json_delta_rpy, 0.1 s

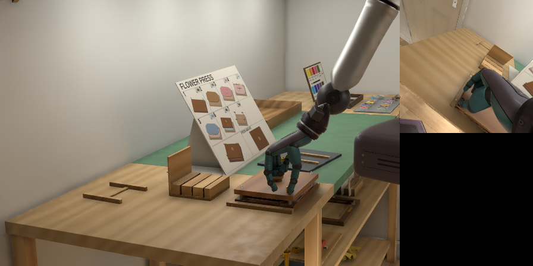R 413 37 61, -11 19 -98, 86 51 0, 12, tips 14 25 125, 16 62 125, 7 43 74, -10 41 66, -21 39 60. Base. Camera -477 1110 505, 72 -66 -22, -68 -73 -4

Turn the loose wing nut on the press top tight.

{"arm": {"position": {"x": -0.7, "y": -1.5, "z": 2.5}, "rotation": {"roll": -0.9, "pitch": -0.6, "yaw": 2.3}, "grip": 0.00, "thumb": {"thumb_x": 0.7, "thumb_y": 1.1, "thumb_z": -0.5}}}
